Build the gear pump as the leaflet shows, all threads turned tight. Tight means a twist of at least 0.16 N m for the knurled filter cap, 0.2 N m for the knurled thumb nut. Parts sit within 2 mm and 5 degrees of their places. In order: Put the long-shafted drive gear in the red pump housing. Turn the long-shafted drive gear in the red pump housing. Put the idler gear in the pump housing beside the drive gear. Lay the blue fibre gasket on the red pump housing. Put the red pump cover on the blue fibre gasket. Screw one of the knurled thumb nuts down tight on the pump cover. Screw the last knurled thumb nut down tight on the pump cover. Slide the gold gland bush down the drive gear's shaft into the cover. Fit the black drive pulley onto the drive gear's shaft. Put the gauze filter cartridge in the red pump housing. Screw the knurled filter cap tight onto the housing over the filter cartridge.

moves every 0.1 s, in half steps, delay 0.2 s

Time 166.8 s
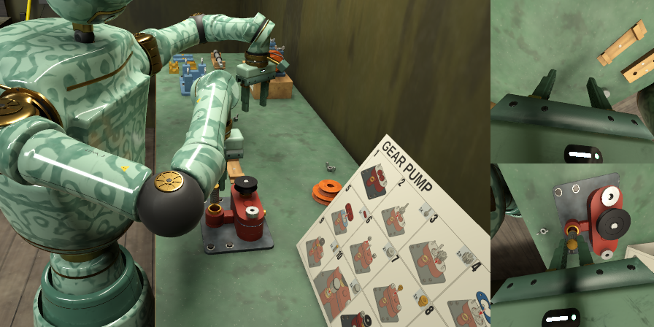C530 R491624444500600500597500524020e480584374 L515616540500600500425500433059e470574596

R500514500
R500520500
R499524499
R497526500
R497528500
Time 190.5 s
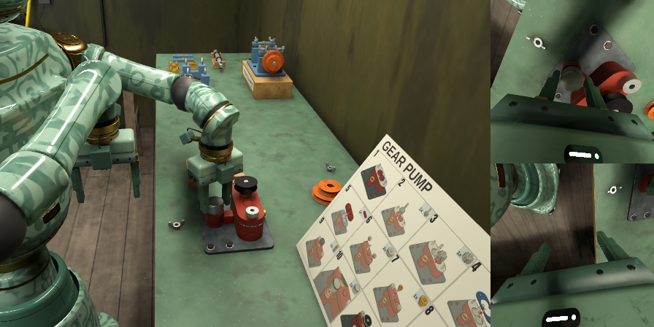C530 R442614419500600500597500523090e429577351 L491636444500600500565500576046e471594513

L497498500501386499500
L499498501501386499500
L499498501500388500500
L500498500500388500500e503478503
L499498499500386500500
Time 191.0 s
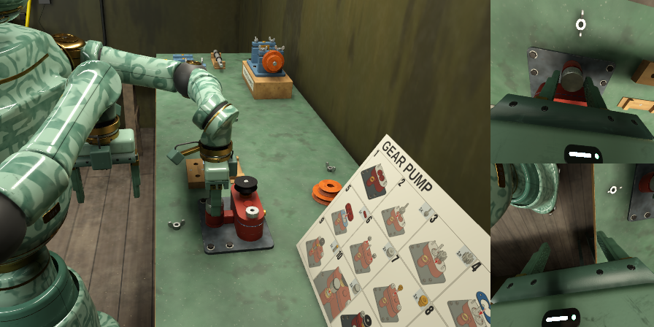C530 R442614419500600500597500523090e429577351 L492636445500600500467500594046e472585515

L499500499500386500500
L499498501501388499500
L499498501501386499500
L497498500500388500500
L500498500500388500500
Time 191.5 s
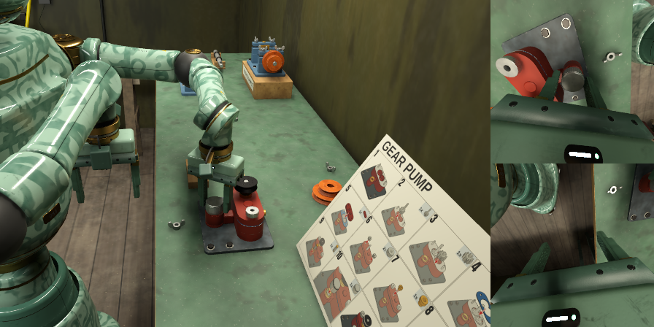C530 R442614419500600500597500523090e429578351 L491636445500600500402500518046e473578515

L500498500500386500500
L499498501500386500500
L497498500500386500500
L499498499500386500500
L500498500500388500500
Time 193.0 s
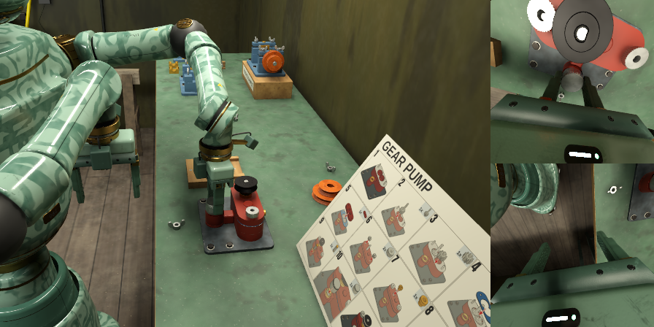C530 R442614419500600500597500523090e429578351 L492636444500600499531499405039e471562512

L499500501500548500500
L499500501500590500500
L499500501500610500500
L499500501499612501500
L499500501499614501500
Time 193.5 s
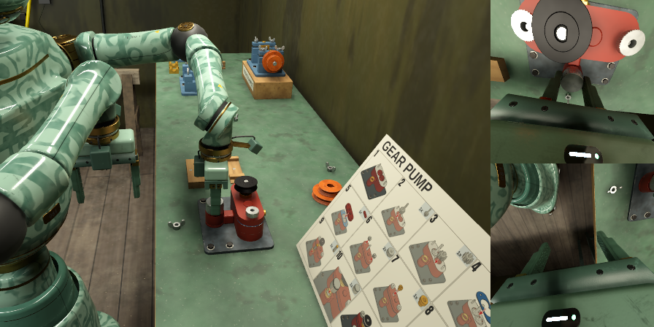C530 R442614419500600500597500523090e429578351 L492636444500600500488500401039e472566513

L499500501499614501500
L499500501499612501500
L499500501499614501500
L500500503499614501500
L500500503499614501500
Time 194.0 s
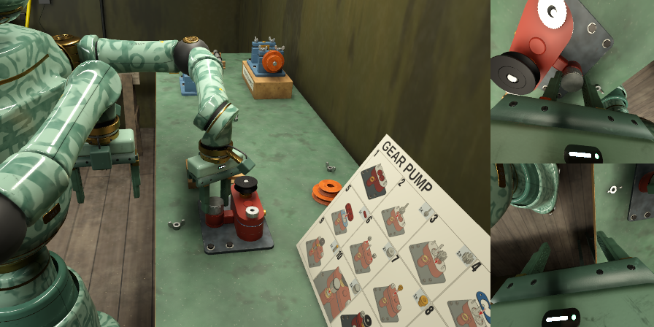C530 R442614419500600500597500523090e429578351 L491636444500600500408500460039e473575515

L500500503500612500500
L500500503500614500500
L500500503500614500500
L501500501500614500500
L501500501500614500500
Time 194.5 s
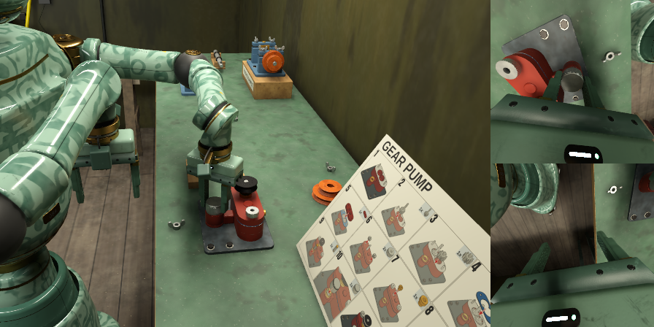C530 R442614419500600500597500523090e429578351 L491637444500600500419500559039e473584515

L501500501500614500500
L501500501500614500500
L501498501500612500500
L503498500500612500500
L503498500499614501500
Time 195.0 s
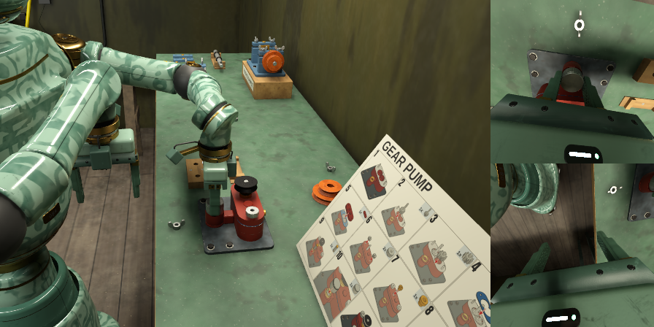C530 R442614419500600500597500523090e429578351 L491637444500600500510500599039e472591514

L503498500499614501500
L503498500500614500500
L501498499499612499500
L501498499497604500500e490534488
L501498499499568501500
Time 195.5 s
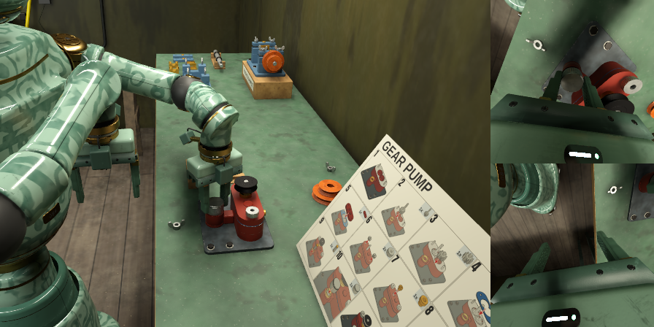C530 R442614419500600500597500523090e429578351 L491637445500600501587500550039e470597513

hold
hold
hold
L501498499500500500510
L501498499500500500507
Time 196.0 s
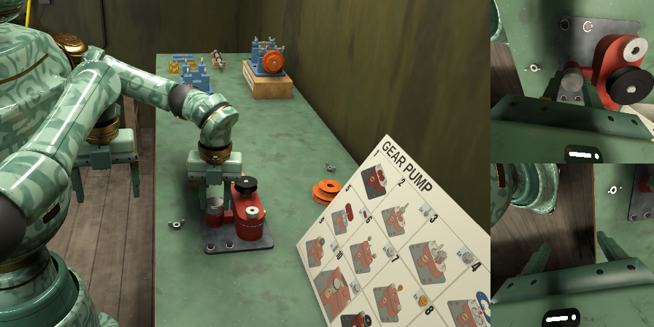C530 R442614419500600500597500523090e429578351 L491637445500600500600500502039e469602511

hold
hold
L497498500499476501500
L497500500500434500500
L499500501500402500500
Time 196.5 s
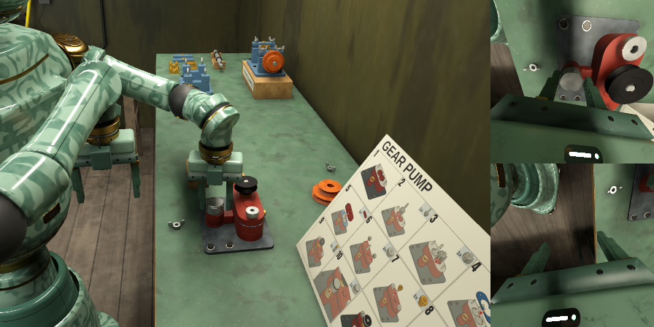C530 R442614419500600500597500523090e429578351 L492637444500600500600500503046e469601511

L500498500499392499500
L500498500499392499500
L499498501501392499500e506476505
L499498501500392500500
L499498499500392500500
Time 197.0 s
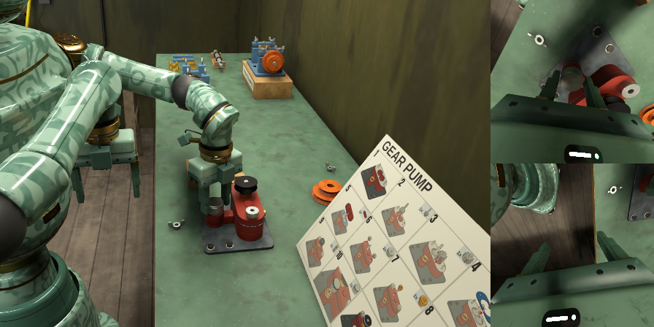C530 R442614419500600500597500523090e429578351 L492637444500600500560500580046e471594514

L500498500500392500500
L499498501500392500500
L499500501500392500500
L497500500500392500500
L499498499500392500500
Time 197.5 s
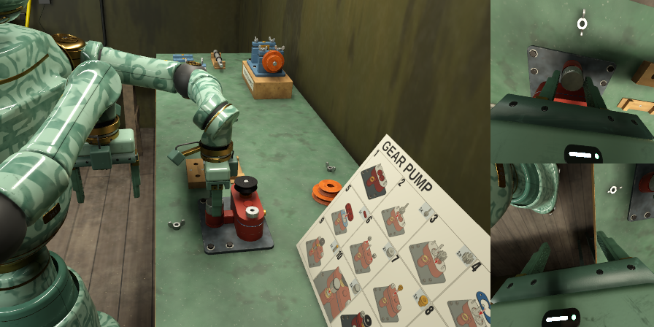C530 R442614419500600500597500523090e429578351 L492637445500600500466500594046e472586515

L500498500500394500500
L499498501500392500500
L499498501501392501500
L499498501501392501500
L500498500501392499500
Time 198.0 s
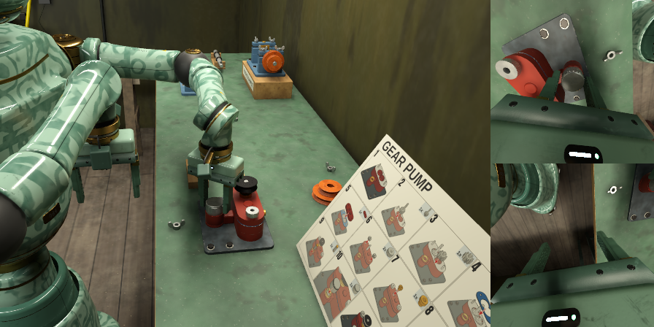C530 R442614419500600500597500523090e429578351 L492637444500600499405500532046e473580515

L499498499501392499500
L497498500500392500500
L499498501500392500500
L499500501500392500500
L500500500500416500500
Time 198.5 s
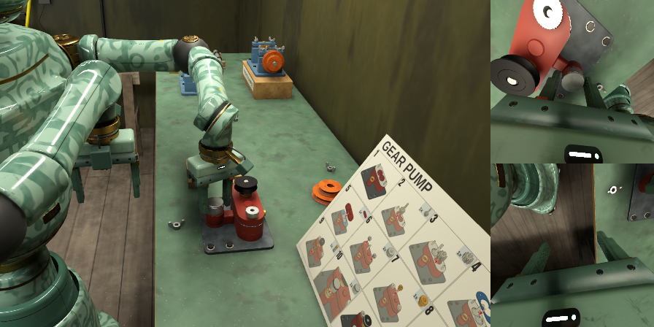C530 R442614419500600500597500523090e429578351 L491637444500600500428500431046e473570514

L500498500500460500500
L499498501500490500500
hold
L499498499500500500460
L499498499500500500460
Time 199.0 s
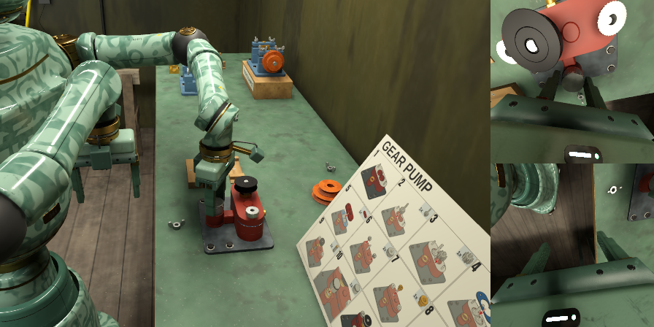C530 R442614419500600500597500523090e429578351 L492637445500600500469500405046e472567513

L500498500500502500460
L500498503500502500490
L499498501500524500490
L499500501500566500490
L499500501500596500500
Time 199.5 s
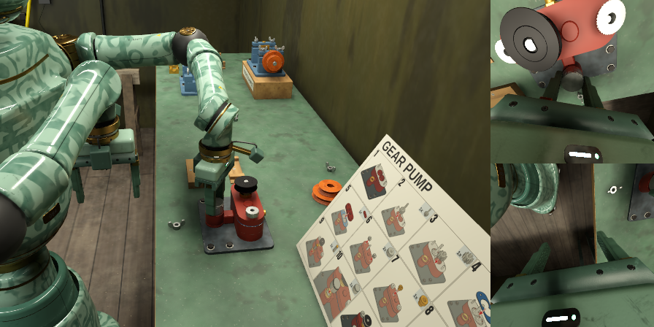C530 R442614419500600500597500523090e429578351 L491637444500600500467500406038e472567513

L499500501500606500500
L499500501499608501500
L499500501499610501500
L500500503499608501500
L501500501499608501500
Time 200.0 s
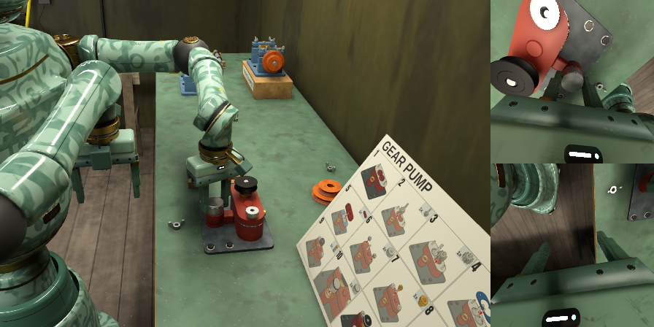C530 R442614419500600500597500523090e429578351 L491637444500600500406500466038e473575515

L501500501499608501500
L501500501499608501500
L501500501500608500500
L501500501500608500500
L501500501500608500500
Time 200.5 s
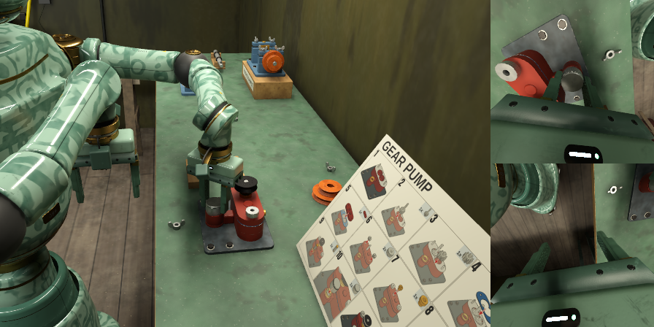C530 R442614419500600500597500523090e429578351 L491637444500600500415500553038e473582515

L501500501500606500500
L501498501500606500500
L501498501500608500500
L501498501500610500500
L501498501500608500500e493534490
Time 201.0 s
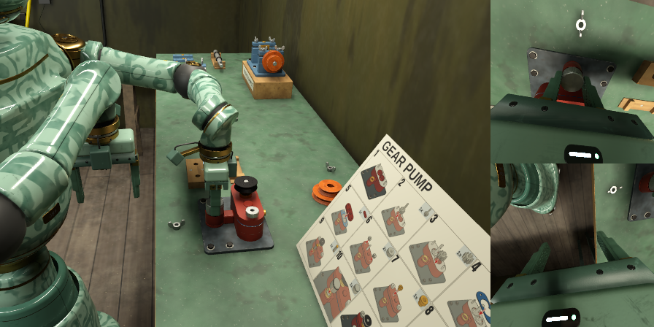C530 R442614419500600500597500523090e429578351 L491637444500600500507500600038e472591514

L501498501500608500500
L500500500500612500490
L500500500500612500490
L500500500500610500490
L501500501500588500500
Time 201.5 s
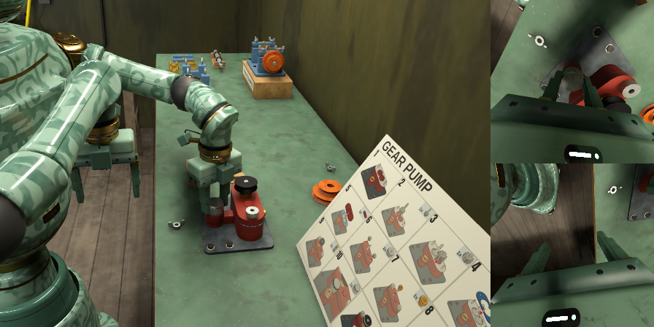C530 R442614419500600500597500523090e429577351 L491637444500600500587500549039e470599512

L501500501500546500500
hold
hold
hold
hold
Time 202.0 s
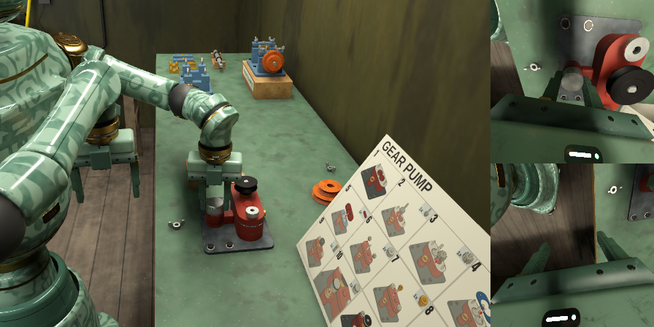C530 R442614419500600500597500523090e429577351 L491637444500600499600500502039e469601511

L501500501500500500510
L501500501500500500508
hold
hold
hold
hold
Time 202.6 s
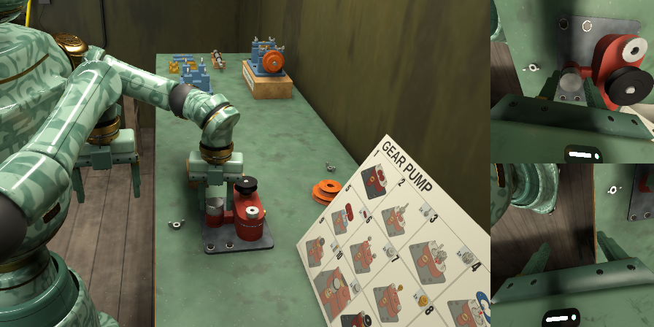C530 R442614419500600500597500523090e429577351 L492637445500600500600500502047e469601511

hold
L497490500
L497478500
L500452500
L500428500500500500540
L500414503500498500540
L502410510500496500540
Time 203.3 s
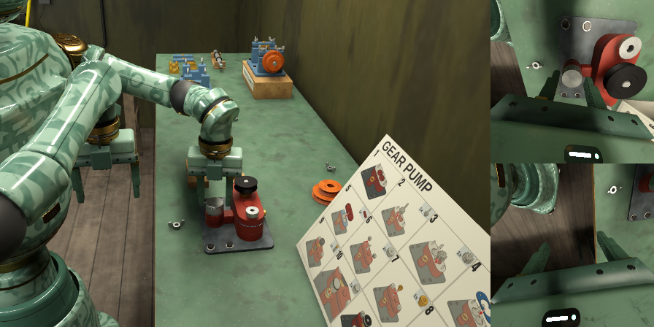C530 R442614419500600500597500523090e429577351 L492630444500600499600500502047e471594512

L507414531501486501515
L512426552501476501500e503424547
L517448579500464500500
L522472597500454500500
L523488601500452500500
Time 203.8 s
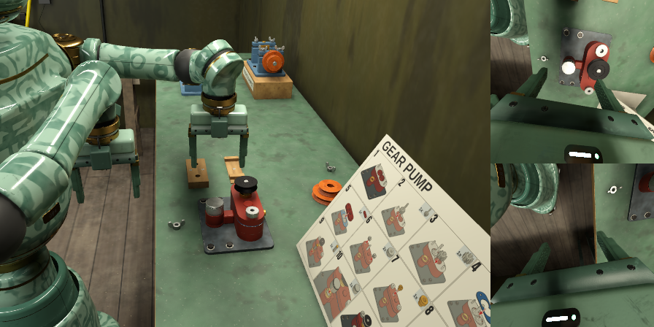C530 R442614419500600500597500523090e429578351 L494609452500600500599500515090e472575521

L521496591500458500500
L517500573501466501500
L510500553501474501500
L507498531500484500500
L502498515
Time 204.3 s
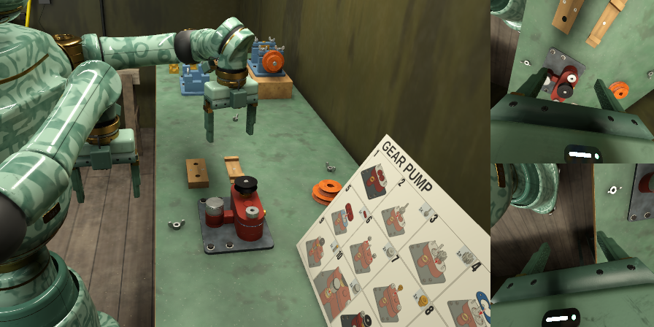C530 R442614419500600500597500523090e429578351 L499607475500600500586500550090e468572539

hold
L500500500503500500500
hold
L499500499500500500500
hold
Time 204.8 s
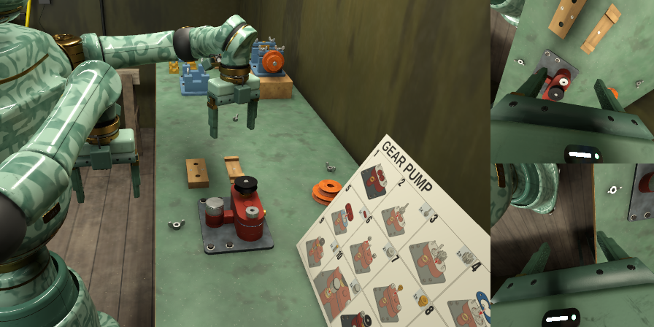C530 R442614419500600500597500523090e429577351 L500607478500600500584500555090e468572541

L499498501
hold
hold
hold
hold
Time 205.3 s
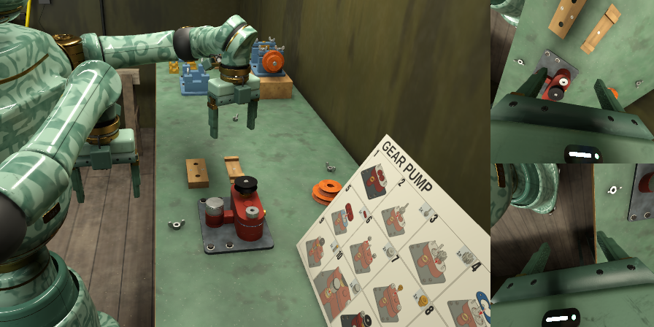C530 R442614419500600500597500523090e429577351 L500607478500600500584500555090e468572541

hold
hold
hold
hold
hold
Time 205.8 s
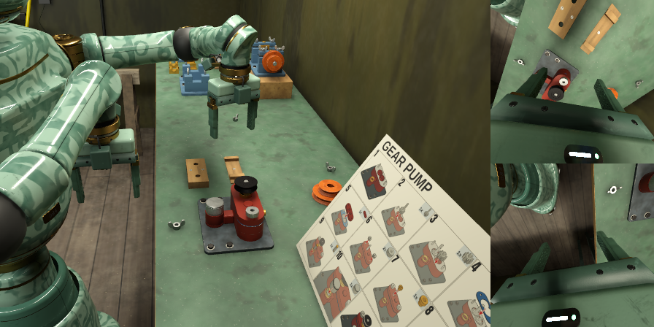C530 R442614419500600500597500523090e429577351 L500607478500600500584500555090e468572541

done
